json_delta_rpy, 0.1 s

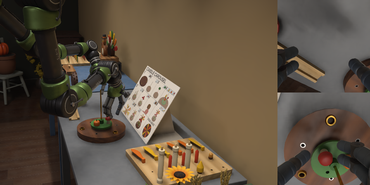R 527 -88 111, -9 4 -100, -99 -6 8, 39, tips 0 -29 145, 12 28 147, -12 28 147. L 665 191 129, -13 -3 -99, 5 -100 3, 75, tips 0 47 145, 12 -46 147, -12 -45 147. Base. Camera -458 -1070 685, 72 61 -32, 65 -76 3

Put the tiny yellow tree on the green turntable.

{"right": {"position": {"x": 0.7, "y": -22.1, "z": -0.6}, "rotation": {"roll": -0.6, "pitch": 0.3, "yaw": -3.0}}}
